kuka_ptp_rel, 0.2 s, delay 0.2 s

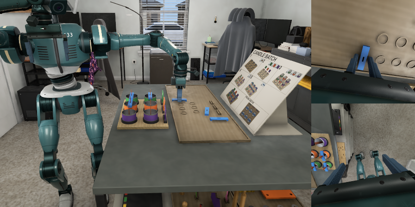R joints 120 13 -92 85 -61 97 -106, 416 1 275, 0 0 -100, 0 -100 0, 110. L joints 59 94 -71 92 -88 78 68, 343 572 20, 0 0 -100, 94 -34 0, 30. Torso joints 369. Base. Camera 1312 128 430, -88 28 -38, 31 95 0

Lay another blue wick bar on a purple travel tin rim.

L: GRIP(8.2)
